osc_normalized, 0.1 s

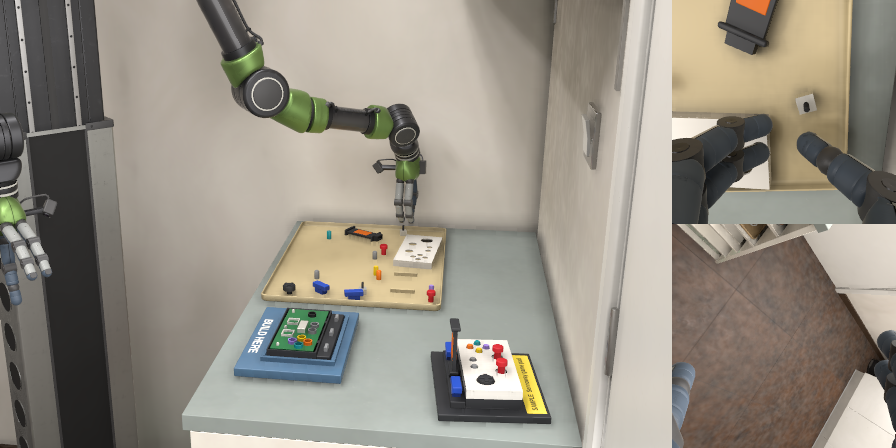R 309 -220 1004, 58 0 -82, 82 0 58, 126, tips 0 -75 146, 12 74 147, -12 74 147. L 201 736 892, 8 -4 -100, -50 86 -7, 18, tips 0 18 145, 12 -17 146, -12 -17 147. Base. Camera 1600 -653 1534, -73 61 -32, 64 77 0

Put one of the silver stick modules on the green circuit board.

[0.000, 0.000, 0.000, 0.000, 0.000, 0.000, -1.00, 0.000, 0.000, 0.000, 0.000, 0.000, 0.000, 0.000, 0.000, 0.000, -0.014, -0.001, -0.008, -0.005, 0.022, -0.012, 0.71, 0.000, 0.000, 0.000, 0.000, 0.000, 0.000, 0.000, 0.000, 0.000, 0.000, 0.000, 0.000]
